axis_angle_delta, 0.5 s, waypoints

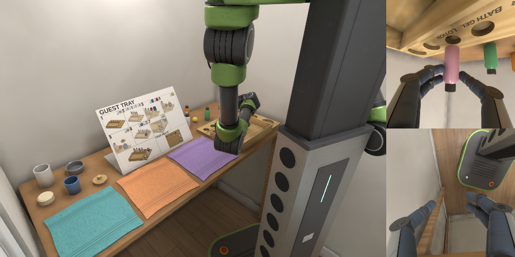R 167 -297 -13, 0 0 -100, -34 94 0, 55, tips 0 -37 146, 12 36 147, -12 36 147. L 561 -76 98, 80 -24 -54, 31 95 3, 25, tips 0 23 145, 12 -19 146, -12 -20 146. Base. Camera -519 574 677, 81 -32 -50, -38 -93 -2

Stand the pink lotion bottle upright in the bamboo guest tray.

right position: 0.0 0.0 0.0; rotation: -0.83 -0.56 0.05 0.1; thumb: 0.0 0.0 0.0; index: 0.0 0.0 0.0; middle: 0.0 0.0 0.0
left position: -0.1 0.0 -1.0; rotation: 0.02 0.67 -0.75 0.1; gripper: 1.0; thumb: 0.0 -0.9 -0.3; index: 0.0 0.7 -0.2; middle: 0.0 0.8 -0.2
base: 0.0 0.0 0.0
